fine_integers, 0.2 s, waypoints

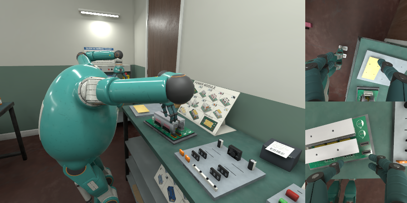R 408 -189 132, 21 4 -98, -1 -100 -4, 59, tips 0 -39 146, 12 38 147, -12 37 147. L 267 403 219, -1 0 -100, 99 15 -1, 105, tips 0 62 145, 12 -61 147, -12 -61 147. Base. Camera -19 -864 482, 41 86 -31, 91 -42 2
40781,-18909,13172,-30841,200,-3315,5904,0,-3854,14586,1151,3782,14691,-1152,3738,14651,26682,40313,21931,-20394,-23794,105,10521,0,6169,14543,1152,-6062,14659,-1151,-6064,14675,0,0,0

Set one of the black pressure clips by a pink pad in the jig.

42030,-23750,12012,-31025,-390,-1962,5941,0,-3884,14589,1152,3819,14694,-1151,3757,14655,26666,40237,21924,-20444,-23781,129,10509,0,6122,14499,1151,-6099,14653,-1152,-6100,14668,1,-37,-5
